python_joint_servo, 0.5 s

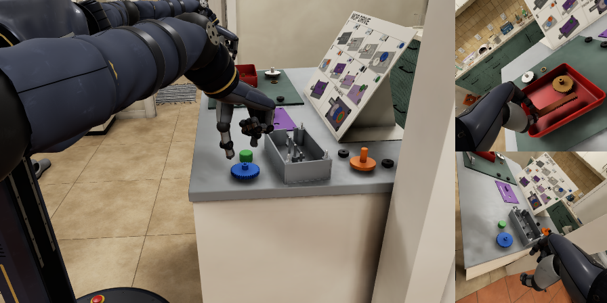R joints 99 54 -95 127 77 -56 32, 452 -107 1006, 0 0 -100, 69 72 0, 27, tips 15 17 124, 15 75 125, 6 43 74, -10 41 66, -21 39 59. L joints 109 96 -109 53 119 -65 -45, 380 749 963, 0 -11 -99, -100 -5 0, 1, tips 15 -35 124, 16 -57 125, 7 -45 62, -10 -43 56, -22 -42 51. Torso joints 673. Base. Camera 470 -685 1286, -7 89 -45, 100 6 -4
right.servo_j([1.734, 0.948, -1.660, 2.214, 1.346, -0.979, 0.558])
right.gripper.move(0.027)
right.move_thumb(0.015, 0.017, 0.124)
right.move_index(0.015, 0.075, 0.125)
right.move_middle(0.006, 0.043, 0.074)
right.move_ring(-0.010, 0.041, 0.066)
right.move_little(-0.021, 0.039, 0.059)
left.servo_j([1.897, 1.668, -1.903, 0.921, 2.072, -1.130, -0.787])
left.gripper.move(0.001)
left.move_thumb(0.015, -0.035, 0.124)
left.move_index(0.016, -0.057, 0.125)
left.move_middle(0.007, -0.045, 0.062)
left.move_ring(-0.010, -0.043, 0.056)
left.move_little(-0.022, -0.042, 0.051)
torso.move(0.673)
base.move(0.000, 0.000, 0.000)

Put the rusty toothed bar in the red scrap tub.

right.move_thumb(0.015, 0.018, 0.124)
right.move_middle(0.006, 0.043, 0.073)
right.move_little(-0.021, 0.038, 0.059)
left.servo_j([1.842, 1.653, -1.999, 0.907, 2.203, -1.031, -0.850])
left.gripper.move(0.000)
left.move_thumb(0.019, -0.067, 0.108)
left.move_index(0.023, -0.024, 0.107)
left.move_ring(-0.010, -0.044, 0.056)
